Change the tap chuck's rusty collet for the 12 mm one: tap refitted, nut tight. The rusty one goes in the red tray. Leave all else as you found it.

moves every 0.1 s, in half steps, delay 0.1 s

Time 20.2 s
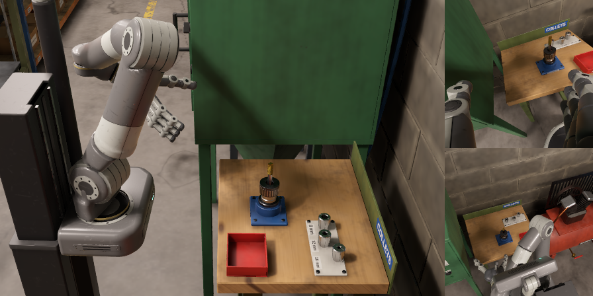C535 R466698585587550494477527406152t500408676i530590678m500590678r470590678e457621517

hold
Ri500503499r500503499
Ri500513494r500513494
Ri500520490r500520490
Ri500528482r500528482
Ri500522485r500522485
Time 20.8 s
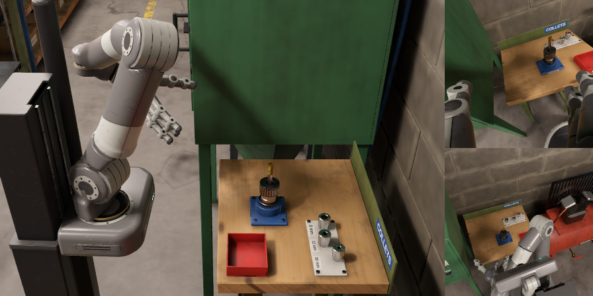C535 R466698585587550494477527406152t500408676i530605672m500590678r470605672e457621517

Ri500515489r500515489
Ri500508494r500508494
hold
Rt500501500m500499500
Rt500509500m500491500
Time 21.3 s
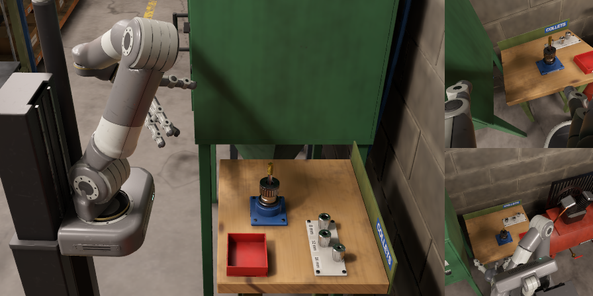C535 R466698585587550494477527406152t500407676i530624658m500590678r470624658e457621517

Rt500512500m500488500
Rt500511500m500489500
Rt500509499m500490499
Rt500508499m500489499
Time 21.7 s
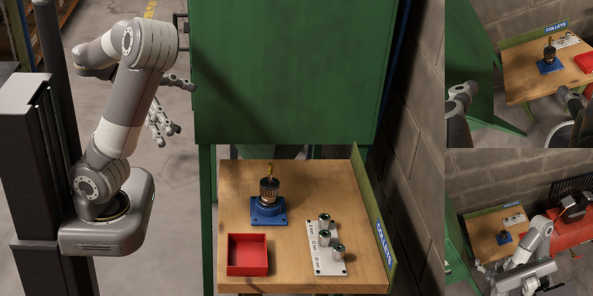C535 R466698585587550494477527406135t500419676i530624658m500577679r470624658e457621517

Rt500507500m500489500
Rt500507500m500488500
Rt500507500m500488500
Rt500507500m500488500
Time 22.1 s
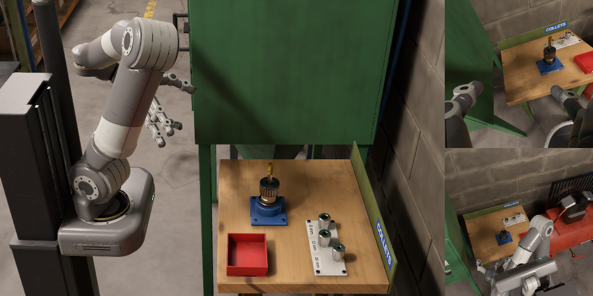C535 R466698585587550494477527406113t500427676i530624658m500564678r470624658e457621517

R500498500t500508500m500488500
R500494500t500508500m500489500e501494498
R500484500t500509500m500495500e502484499
R500474500t500510500m500496500e502474499
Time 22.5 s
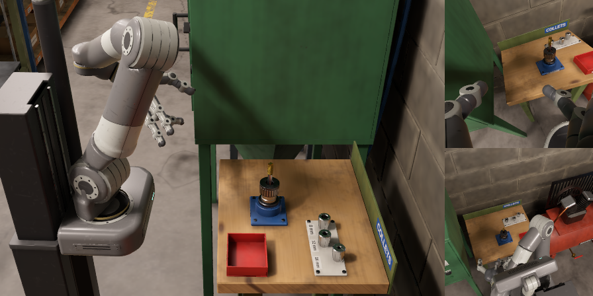C535 R466697585587550494477527406091t500435676i530624658m500550678r470624658e457621517

R500466500t500510500e501466498
R499458498t500510500e501462496
R499452498t500498500m500498500e500460494
R500454500t500504500i500499500m500488499r500499501e499460496
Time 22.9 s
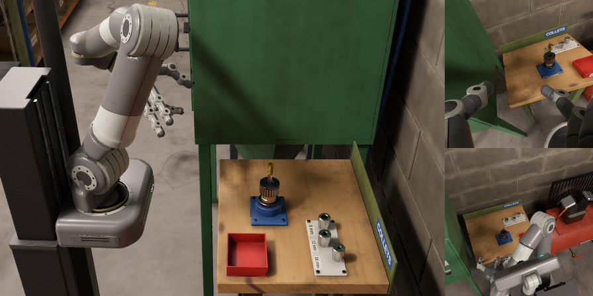C535 R466689585587550494478527406079t500446676i530624658m500548678r470624658e457614516

R500458500t500511499i500496504m500477496r500496504e499460498
R500462500t500504499i500502498m500502500r500501499e500460500
R500460500t500500499m500508501e500460500
R500462500t500501500e500460500
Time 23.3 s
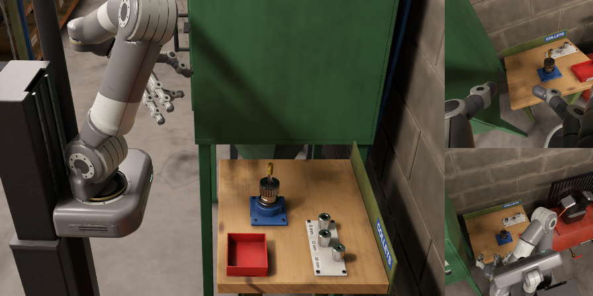C535 R466679585586550494477527406063t500451676i530621660m500537677r470622660e457606515

R500464500t500501500m500507500r500502498e500460500
R500462500t500501500m500503500e500460500
R500462500e500460500
R500462500e500460500
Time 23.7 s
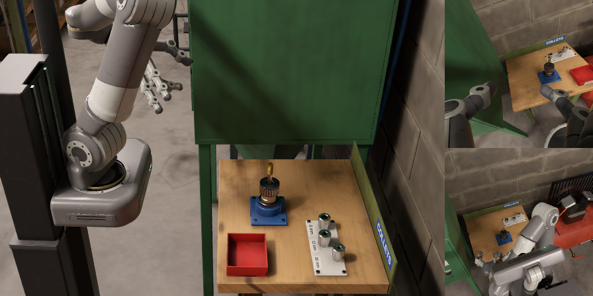C535 R466670585587550494478527406073t500450676i530625657m500547678r470624657e457597516

R500460500e499460498
R500460500e500460500
R500460500e500460500
R500460500e500460500
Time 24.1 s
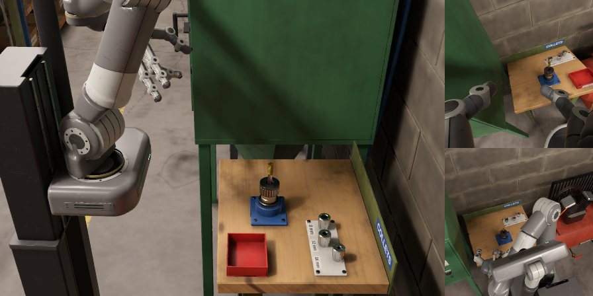C535 R466662585587550494477527406074t500450676i530625657m500547678r470625657e457588515

R500460500e500460500
R500462500e500460500
R500464500e500462500
R500464500e500462500
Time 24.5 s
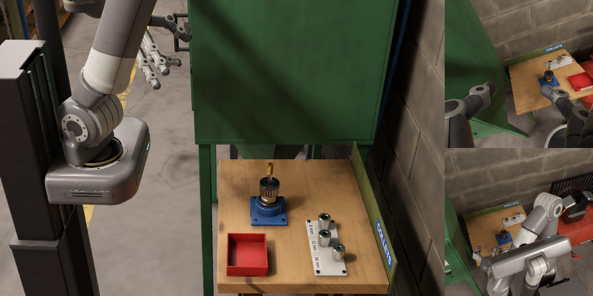C535 R466653586587550494477527406074t500450676i530625657m500547678r470625657e457579516

R499464498e502462499
R499462498e502462499
R500462500e500462500
R500468500e499460504
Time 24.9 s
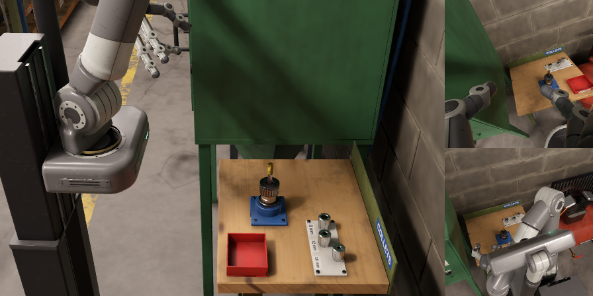C535 R466645585587550494478527406074t500450676i530625657m500547678r470625657e457571516

R500478500e500464508
R500488500e501478504
R500496500500498500500
hold
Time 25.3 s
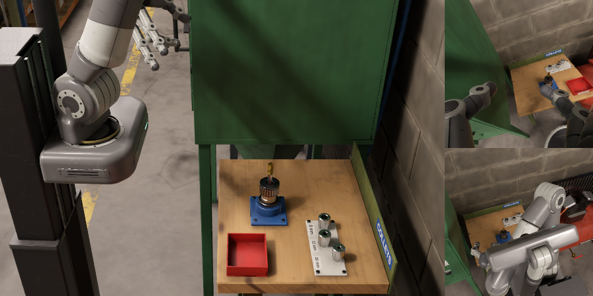C535 R466641585587550494478527406074t500450676i530625657m500547678r470625657e457564517

hold
hold
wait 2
R502500499502502501500
R504502499504506501500
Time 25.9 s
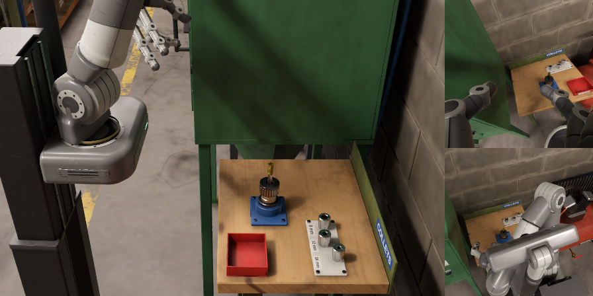C535 R466641585587550494478527406074t500450676i530625657m500547678r470625657e457564516

R508506498505508503500
R510508499507508504500e501500498
R512510499509510504500e501500496
R514512496512514505500e501502498
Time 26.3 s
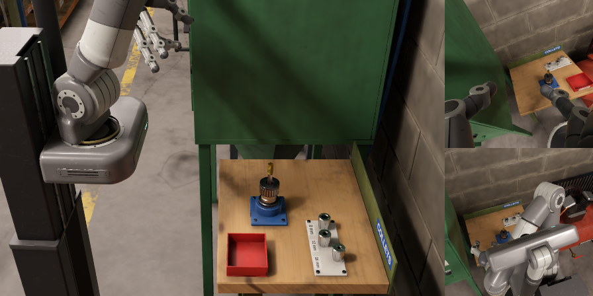C535 R467642585585552492473531409074t500450676i530625657m500547678r470625657e458564516

R516516498514518507500e505502495
R520518497516518506500e505502495
R521520494517520508500e506504492
R523520494519524508500e508504492
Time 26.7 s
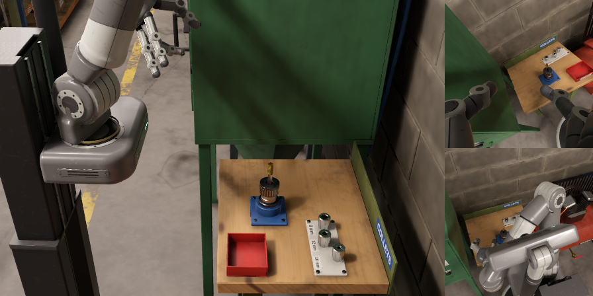C535 R471646585582556487460538417074t500450676i530625657m500547678r470625657e458565516

R525524493521528509500e509504494
R525526493523530509500e508504492
R527528491525532508500e508506490
R528530489527536507500e510506489
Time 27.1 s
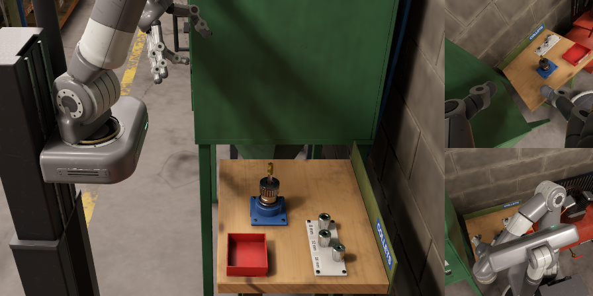C535 R476651583574564480441547434074t500450676i530625657m500547678r470625657e460565514

R528532489527538507500e510506489
R530534488527540507500e509506487
R529534486529544507500e511508487
R529536484529546507500e511508485
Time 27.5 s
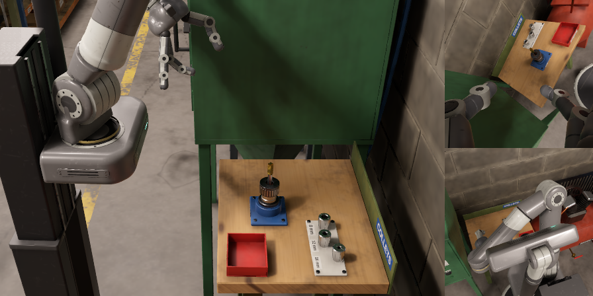C535 R482659580564572473424554465074t500450676i530625657m500547678r470625657e461566513

R531538484528548505500e509508485
R531538484528552505500e509508485
R530538482530554505500e510506483
R530538480530556503500e510506481
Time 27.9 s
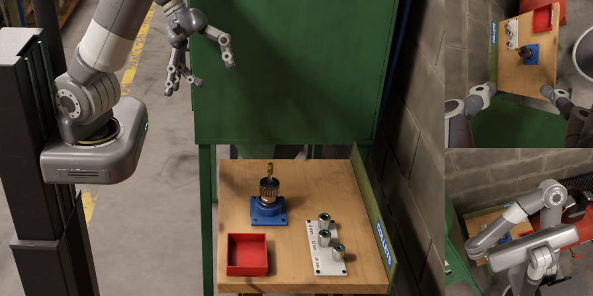C535 R489668577549581468416554509074t500450676i530625657m500547678r470625657e463568510

R530538480527558501500e508508481
R530538480527560501500e508510481
R530538480527560501500e507508480
R531536477525562502500e505506480
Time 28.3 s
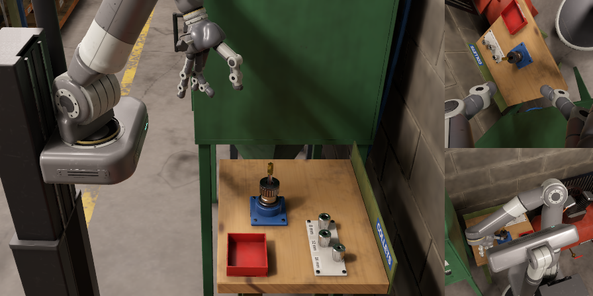C535 R495677572533589468431546555074t500450676i530625657m500547678r470625657e465570507

R531536475525564500500e506508482
R531536477522564498500e505508480
R531534477522564498500e503508481
R531532475520564499500e503506481
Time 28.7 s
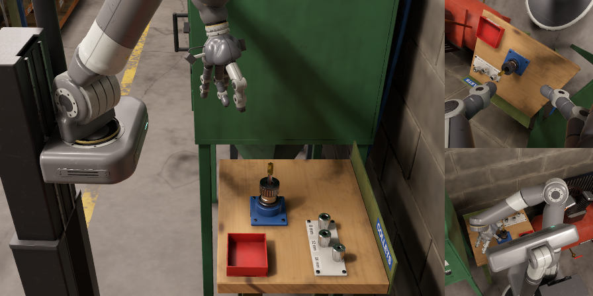C535 R502685567518594472467532589074t500450676i530625657m500547678r470625657e467571503

R530530474518562497500e503506481
R530530474518560497500e501506481
R530528474516560498500e500506484
R530526472514558498500e500506484
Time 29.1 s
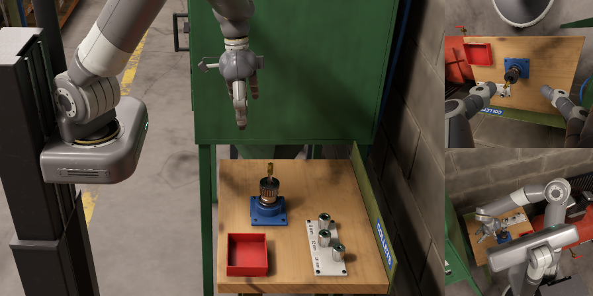C535 R508692562508598480514519597074t500450676i530625657m500547678r470625657e467573499

R528524474514556498500e500506484
R528522472512554497500e500504485
R528522472510552497500e500504485
R526520473510548497500e498504486
